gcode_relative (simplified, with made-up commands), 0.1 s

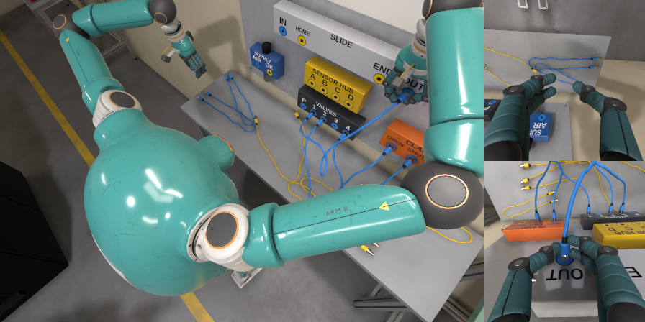R 535 -272 1174, 13 -1 -99, 0 100 -1, 7, tips 0 -12 144, 12 11 146, -12 13 146. L 339 339 1058, 13 0 -99, 0 100 0, 25, tips 0 22 145, 12 -20 147, -12 -20 147. Base. Camera 11 -368 1675, 26 44 -86, 72 -68 -13

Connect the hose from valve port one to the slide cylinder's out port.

T1 G91 G1 X2.2 Y0.4 Z0.0 A0.0 B0.0 C0.0 S0.0
T1 M100 (thumb) 0.0 1.1 -0.2
T2 G91 G1 X0.0 Y0.0 Z0.0 A0.0 B0.0 C0.0 S25.2
